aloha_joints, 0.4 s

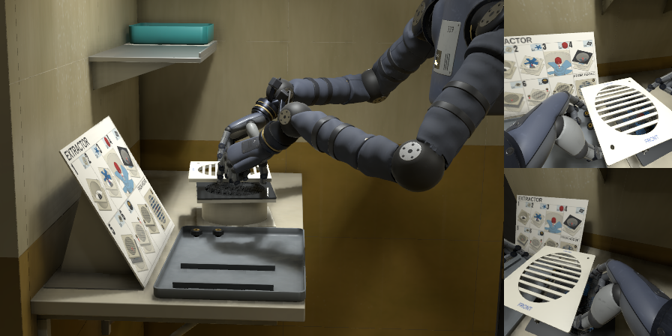R joints 21 54 -32 103 60 -43 43, 549 -229 142, 4 57 -82, 100 -6 1, 56, tips 12 -2 124, 13 96 126, 6 44 72, -10 40 64, -21 39 58. L joints 39 24 -56 98 30 -54 69, 561 -28 143, -2 -57 -82, -100 4 -1, 54, tips 12 0 124, 13 -95 125, 6 -44 73, -10 -40 65, -22 -39 58. Torso joints 779. Camera 710 1783 563, -9 -97 -21, -100 9 1
[0.688, 0.420, -0.980, 1.714, 0.529, -0.942, 1.198, 0.57, 0.012, 0.000, 0.124, 0.013, -0.095, 0.125, 0.006, -0.044, 0.073, -0.010, -0.040, 0.065, -0.022, -0.039, 0.058, 0.362, 0.934, -0.559, 1.804, 1.049, -0.742, 0.754, 0.59, 0.012, -0.002, 0.124, 0.013, 0.096, 0.126, 0.006, 0.044, 0.072, -0.010, 0.040, 0.064, -0.021, 0.039, 0.058, 0.779]

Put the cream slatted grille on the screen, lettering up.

[0.666, 0.242, -1.043, 1.655, 0.341, -1.000, 1.326, 0.56, 0.015, 0.000, 0.125, 0.015, -0.094, 0.125, 0.006, -0.044, 0.073, -0.010, -0.040, 0.065, -0.021, -0.039, 0.058, 0.285, 1.068, -0.522, 1.702, 1.395, -0.636, 0.427, 0.58, 0.016, -0.001, 0.124, 0.015, 0.096, 0.126, 0.006, 0.044, 0.072, -0.010, 0.040, 0.064, -0.021, 0.039, 0.059, 0.779]
